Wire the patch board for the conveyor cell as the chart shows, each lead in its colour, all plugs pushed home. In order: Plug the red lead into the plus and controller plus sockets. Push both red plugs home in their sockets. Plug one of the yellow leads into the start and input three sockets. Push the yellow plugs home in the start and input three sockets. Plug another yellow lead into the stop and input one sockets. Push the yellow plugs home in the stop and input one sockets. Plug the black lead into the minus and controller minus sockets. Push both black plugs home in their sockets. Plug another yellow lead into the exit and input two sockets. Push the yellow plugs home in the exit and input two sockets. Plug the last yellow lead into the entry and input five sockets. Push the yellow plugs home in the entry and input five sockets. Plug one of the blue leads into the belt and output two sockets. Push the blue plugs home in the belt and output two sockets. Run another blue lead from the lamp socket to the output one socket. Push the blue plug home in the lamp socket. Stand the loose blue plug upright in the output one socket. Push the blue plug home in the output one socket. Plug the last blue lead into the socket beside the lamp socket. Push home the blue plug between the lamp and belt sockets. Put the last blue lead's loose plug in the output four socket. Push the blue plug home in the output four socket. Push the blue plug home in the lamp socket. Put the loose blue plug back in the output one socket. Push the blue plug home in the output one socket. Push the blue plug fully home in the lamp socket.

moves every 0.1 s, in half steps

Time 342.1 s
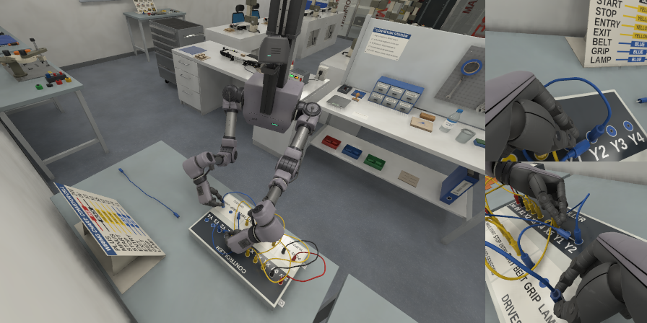C543 R492716403568573506492517402002t513533624i521555626m505545562r488543556l472540550e496714487 L501715363460568561569479569000t512458625i520454624m505455562r488457556l472460551e566676426

Rt503510497
hold
hold
hold
R500502500
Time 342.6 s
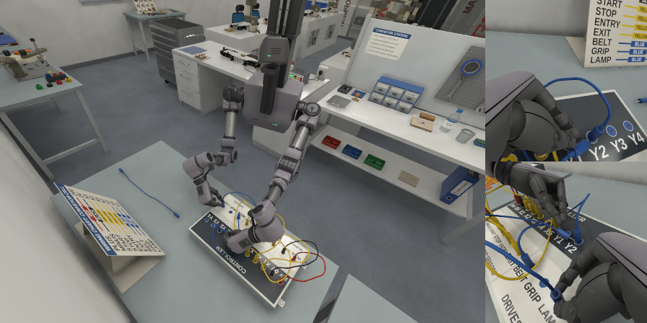C543 R492716403568573506492517402002t513534624i521555626m505545562r488543556l472540550e496714487 L501715363460568561569479569000t512458625i520454624m505455562r488457556l472460551e566676426

R502504499
R502506499
R501508502t502511497i499490496
R501508502t502513496i499488495
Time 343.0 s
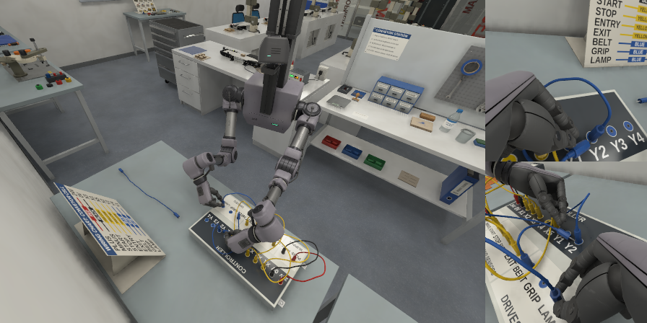C543 R492717403569573506492516402002t513533624i521555626m505545562r488543556l472540550e496714487 L501715363460568561569479569000t512458625i520454624m505455562r488457556l472460551e566676426

R501510502t503515496i499486494
Rt503517495i499484493
R501508502t504519494i499483492
R501506502t504521493i499481491
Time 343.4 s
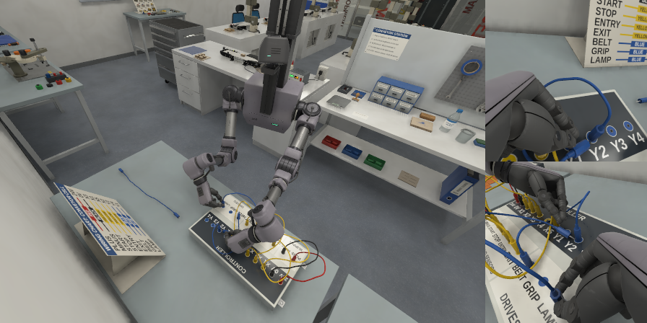C543 R492717403569573506492516402001t513534624i521555625m505545562r488543556l472540550e496714488 L501715363460568561569479569000t512458625i520454624m505455562r488457556l472460551e566676426

hold
R500502500
R502500499t504520493
R502500499
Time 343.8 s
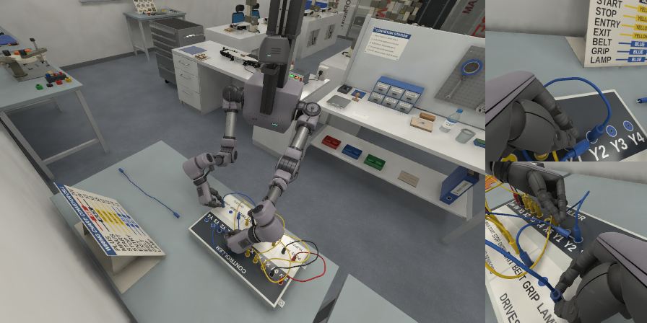C543 R492717403569573506492517402001t512534624i521554625m505545562r488543556l472540550e496714487 L501715363460568561569479569000t512458625i520454624m505455562r488457556l472460551e566676426

hold
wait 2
Rt506521492
hold
hold
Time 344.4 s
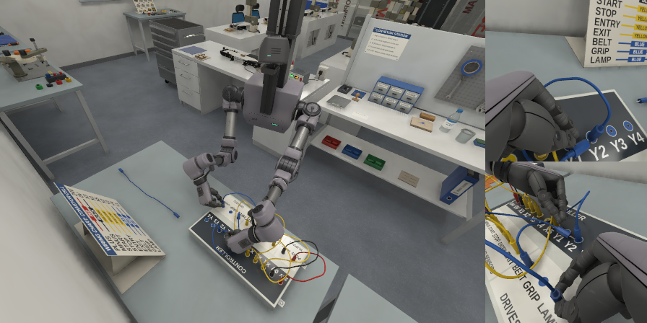C543 R492717403568573506492517402001t512534624i521554625m505545562r488543556l472540550e497714487 L501715363460568561569479569000t512458625i520454624m505455562r488457556l472460551e566676426

R499500498t505518494i498483492
Rt505512496i499489495r500500499
Rt504509498i499492497
hold
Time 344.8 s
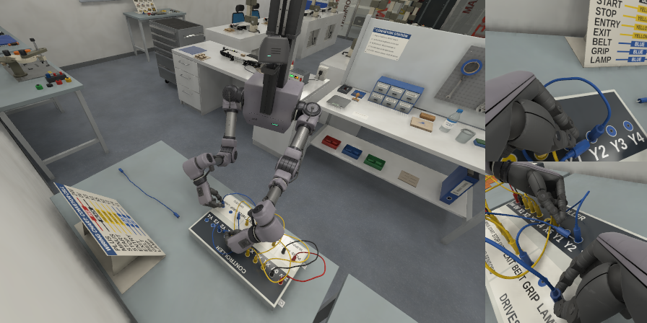C543 R492717403568573506492517402002t513534624i521555625m505545562r488543555l472540550e496714487 L501715363460568561569479569000t512458625i520454624m505455562r488457556l472460551e566676426

hold
Rt503510497
Rt502505499i500495499
Rt500499500i500499500
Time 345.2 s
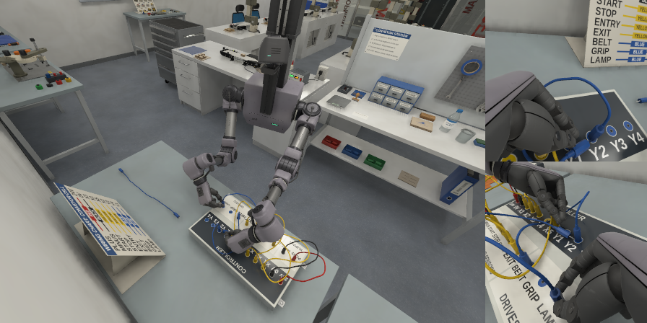C543 R492717403568573506492517402002t513534624i521556626m505545562r488543555l472540550e496714487 L501715363460568561569479569000t512458625i520454624m505455562r488457556l472460551e566676426

Ri500500499
Rt500499500i500501500
Ri500501500
Rt500499500i500501500
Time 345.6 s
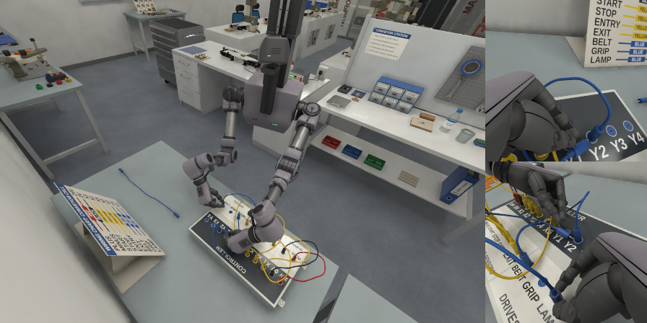C543 R492717403568573506492517402005t513532625i521558626m505545562r488543555l472540550e496714487 L501715363460568561569479569000t512458625i520454624m505455562r488457556l472460551e566676426

Rt500495500i500505500m500500501r500500501
Rt501495500i501506500m500499505r500498505l500499504
Rt501497500m500498507r500497506
Rt501501500m500498507r500497507l500499504
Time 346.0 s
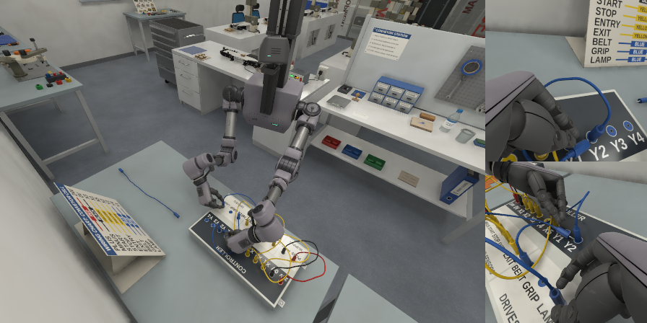C543 R492717403568573506492517402011t514527625i522563626m505544567r488541559l472539553e496714487 L501715363460568561569479569000t512458625i520454624m505455562r488457556l472460551e566676426

Rt501502500m500499507r500499505l500499504
Rm500500505r500500504l500499504
Rr500500503l500499504
hold
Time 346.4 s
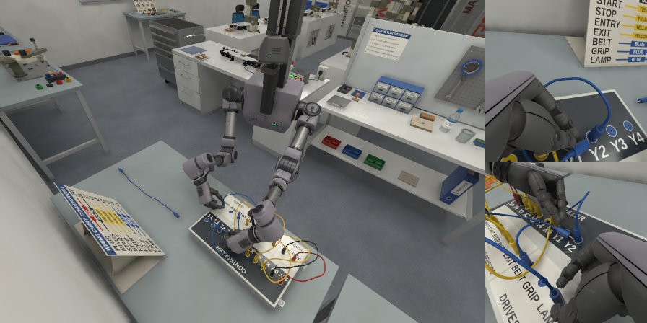C543 R492717403568573506492517402010t515529625i522564626m505543574r489540565l473538558e496714487 L501715363460568561569479569000t512458625i520454624m505455562r488457556l472460551e566676426

R501496502
R504492502
R504492502
hold
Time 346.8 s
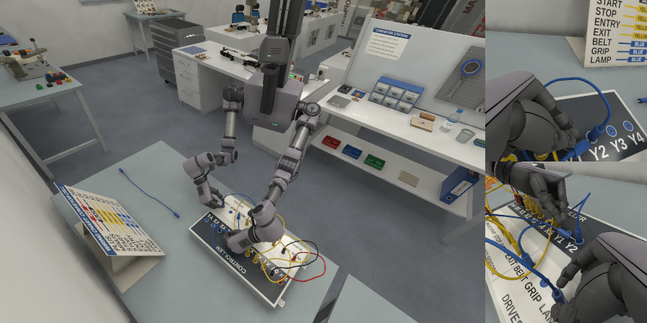C543 R492716403568573506492517402010t515529625i522564626m505543574r489540566l473538559e497714487 L501715363460568561569479569000t512458625i520454624m505455562r488457556l472460551e566676426

hold
hold
R503488501
R503478501t500503500i499497500
R503482501t500506500i499493500
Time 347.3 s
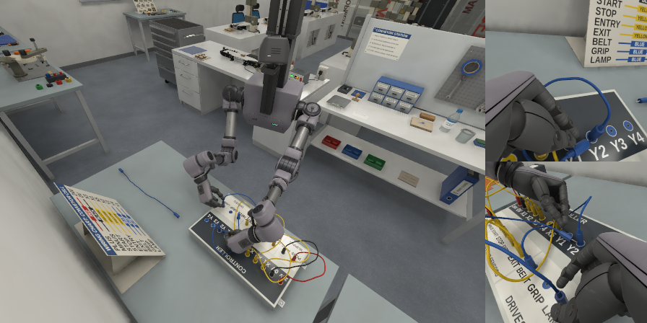C543 R492715403568573506492516402009t515529625i522564626m505543574r489540566l473538559e497713486 L501715363460568561569479569000t512458625i520454624m505455562r488457556l472460551e566676426

R500494500
Rt500506500i499493500
R500500500t500505500i499493500
Rt500505500i499493499
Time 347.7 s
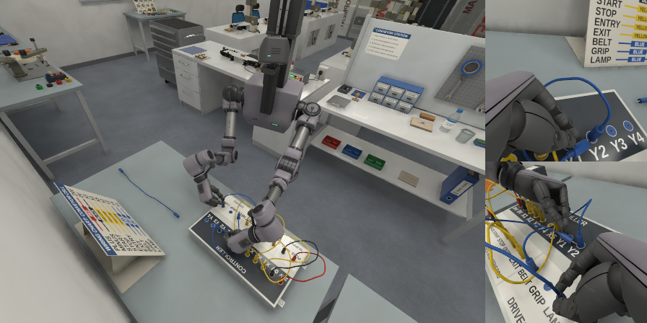C543 R493713403568573506492516402000t515536625i521556627m505543574r489540566l473538559e497713486 L501715363460568561569479569000t512458625i520454624m505455562r488457556l472460551e566676426

Rt501503499i500495498
Rt501508497i499492496m500500499r500500498l500500499
Rt501510496i499492496m500500497r500500497l500500497
R501506502t501509497i499491497
